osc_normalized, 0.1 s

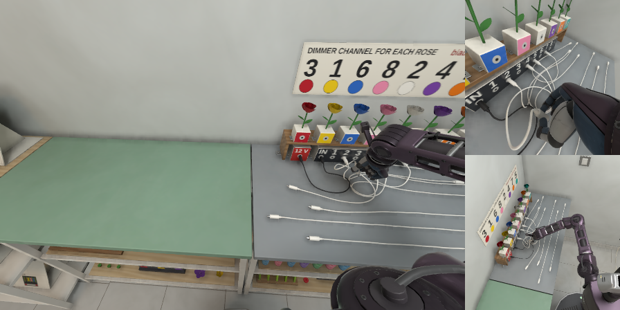R 329 -560 104, 41 15 -90, -29 -92 -28, 1, tips 9 29 90, 15 46 93, 6 38 52, -8 36 46, -18 36 42. Base. Camera 126 -36 543, 67 -29 -68, -39 -92 0

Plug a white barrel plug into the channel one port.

[-0.037, 0.011, 0.003, -0.038, 0.032, 0.098, 1.00, 0.000, 0.000, 0.000, 0.000, 0.000, 0.000, 0.000, 0.000, 0.000, 0.000, 0.000, 0.000, 0.000, 0.000, 0.000, 0.000, 0.000, 0.000]
